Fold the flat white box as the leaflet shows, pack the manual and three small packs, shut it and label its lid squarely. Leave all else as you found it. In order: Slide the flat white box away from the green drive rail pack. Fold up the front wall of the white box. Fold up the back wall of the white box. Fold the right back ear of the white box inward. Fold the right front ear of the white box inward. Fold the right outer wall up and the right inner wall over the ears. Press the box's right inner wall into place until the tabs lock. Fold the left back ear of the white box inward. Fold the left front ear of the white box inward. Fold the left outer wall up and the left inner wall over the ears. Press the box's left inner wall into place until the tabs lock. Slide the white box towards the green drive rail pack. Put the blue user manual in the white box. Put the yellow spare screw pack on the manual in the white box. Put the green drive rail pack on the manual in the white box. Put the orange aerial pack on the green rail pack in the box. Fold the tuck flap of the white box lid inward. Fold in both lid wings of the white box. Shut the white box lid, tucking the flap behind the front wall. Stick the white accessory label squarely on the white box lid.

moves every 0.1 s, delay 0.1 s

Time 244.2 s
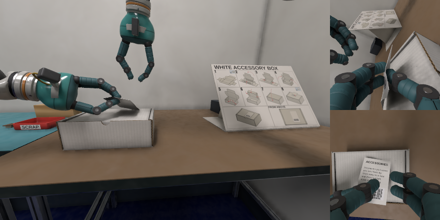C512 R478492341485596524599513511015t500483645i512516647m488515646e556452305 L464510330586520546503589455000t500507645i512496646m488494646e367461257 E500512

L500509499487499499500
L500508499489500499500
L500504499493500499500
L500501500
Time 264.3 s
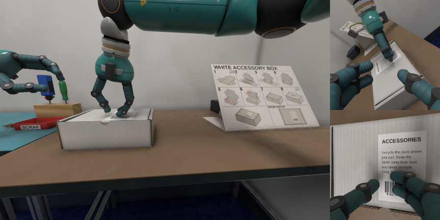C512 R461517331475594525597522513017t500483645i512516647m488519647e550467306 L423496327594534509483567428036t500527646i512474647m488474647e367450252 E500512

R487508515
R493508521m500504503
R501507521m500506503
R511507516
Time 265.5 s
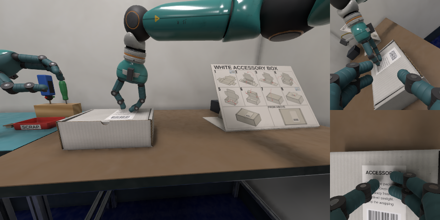C512 R468517347474593525596523513015t500483645i512516647m488514645e553468307 L423496327594534509483567428036t500527646i512474647m488474647e367450252 E500512

R485506511m500518505
R480507505
R478509502
R476510500m500508504
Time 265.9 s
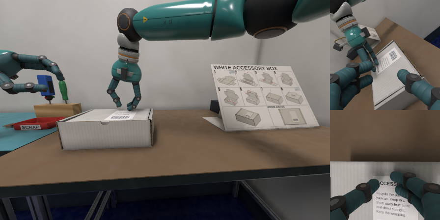C512 R462516350475593525597523513020t500483645i512516647m488524647e546467306 L423496327594534509483567428036t500527646i512474647m488474647e367451252 E500512

R480508499m500503504
R488500499m500499503
R497492499t500491500i500509500m500504501
R504482498t500488500i500512500m500506499
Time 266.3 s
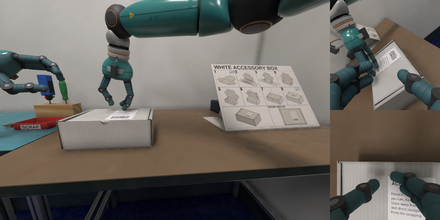C512 R457514349475594525597522513025t500482645i512517647m488529650e539466304 L423497327594534509483567427036t500527646i512474647m488474647e367450251 E500512

R513472496500500500500m500502497
R523470492500501497500m500497497
R531471489500501496500m500495498
R534471488499501495500
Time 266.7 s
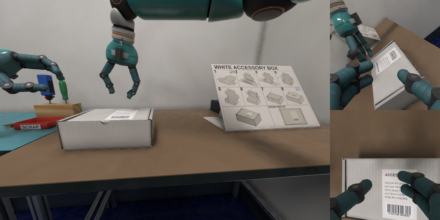C512 R464503346478594525597520513040t500472645i512527647m488530647e544460305 L423496327594534509483567428036t500527646i512474647m488474647e367450251 E500512

R532473489499501495500
R524480491499501496500
R515488494
R507495498
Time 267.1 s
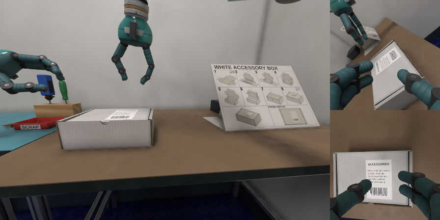C512 R477493342484595525598514511040t500471645i512527647m488529647e555453305 L423496327594534509483567428036t500527646i512474647m488474647e367450251 E500512

R501499500500500499500
hold
hold
hold
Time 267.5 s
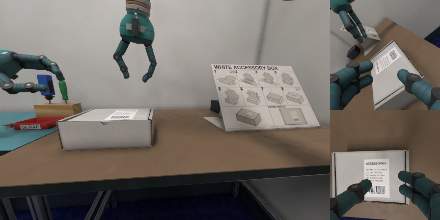C512 R477492341484596525599513511040t500471645i512527647m488529647e556452305 L423497327594534509483567428036t500527646i512474647m488474647e367450251 E500512

hold
hold
hold
hold
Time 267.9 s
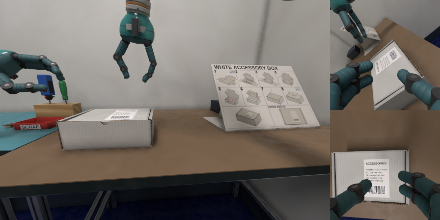C512 R477492341485596525599513511040t500471645i512527647m488529647e556452305 L423496327594534509483567428036t500527646i512474647m488474647e367450251 E500512

hold
hold
hold
hold
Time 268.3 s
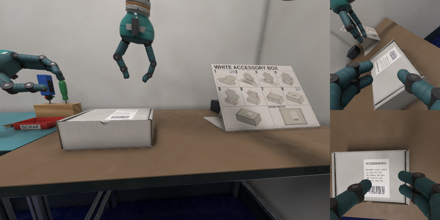C512 R477492341484596525599513511040t500471645i512527647m488529647e556452305 L423496327594534509483567428036t500527646i512474647m488474647e367450251 E500512

done
